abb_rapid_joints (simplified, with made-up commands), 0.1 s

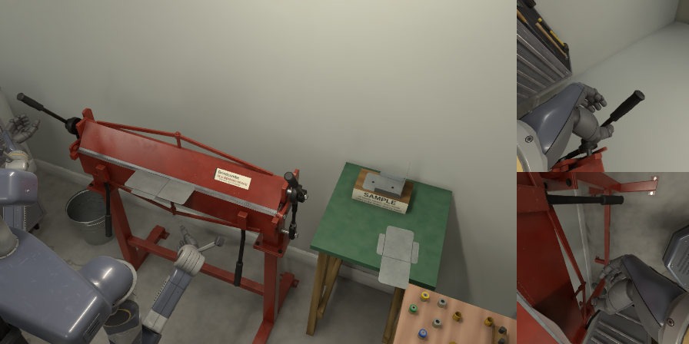R joints 48 1 -39 114 35 -78 120, 488 -131 744, 67 74 -8, 11 -21 -97, 40, tips 15 19 125, 21 74 125, 4 74 125, -13 75 122, -28 77 109. L joints 42 18 -14 116 -13 -34 111, 524 452 1017, 97 -4 22, -4 -100 -1, 40, tips 15 -19 124, 21 -74 126, 4 -75 125, -12 -75 122, -28 -77 109. Torso joints 407. Base. Camera -290 -723 1945, 66 28 -69, 39 -92 0
T_ROB_R: MoveAbsJ [48.0,0.7,-38.8,113.8,34.7,-77.9,120.1], v10, fine, tool0;
T_ROB_R: g_MoveTo 39.8;
T_ROB_R: Set_thumb [15.4,19.4,124.9];
T_ROB_R: Set_index [21.3,73.9,124.9];
T_ROB_R: Set_middle [4.2,74.5,125.3];
T_ROB_R: Set_ring [-12.6,75.0,121.9];
T_ROB_R: Set_little [-27.7,76.7,109.5];
T_ROB_L: MoveAbsJ [41.5,18.2,-13.6,115.7,-13.5,-33.9,111.3], v10, fine, tool0;
T_ROB_L: g_MoveTo 40.1;
T_ROB_L: Set_thumb [14.8,-19.3,123.9];
T_ROB_L: Set_index [21.0,-74.3,125.5];
T_ROB_L: Set_middle [3.6,-74.6,125.1];
T_ROB_L: Set_ring [-12.4,-75.2,121.7];
T_ROB_L: Set_little [-27.8,-76.9,109.4];
Set_torso [407.0];
Set_base [0.0,0.0,0.0];

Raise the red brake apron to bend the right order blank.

T_ROB_R: MoveAbsJ [46.8,-4.4,-39.3,115.8,22.8,-75.5,118.3], v300, fine, tool0;
T_ROB_R: g_MoveTo 39.3;
T_ROB_R: Set_thumb [15.5,19.5,124.9];
T_ROB_R: Set_index [21.5,74.2,124.6];
T_ROB_R: Set_middle [3.6,74.6,125.6];
T_ROB_R: Set_ring [-12.5,75.2,121.9];
T_ROB_R: Set_little [-27.6,76.8,109.5];
T_ROB_L: MoveAbsJ [33.5,11.3,-11.4,117.2,-29.8,-36.5,122.7], v400, fine, tool0;
T_ROB_L: g_MoveTo 40.2;
T_ROB_L: Set_thumb [14.5,-18.6,124.3];
T_ROB_L: Set_index [21.6,-73.8,125.6];
T_ROB_L: Set_middle [3.6,-74.6,125.0];
T_ROB_L: Set_ring [-12.4,-75.3,121.6];
T_ROB_L: Set_little [-27.9,-76.5,109.4];
Set_base [-0.1,-0.1,0.0];
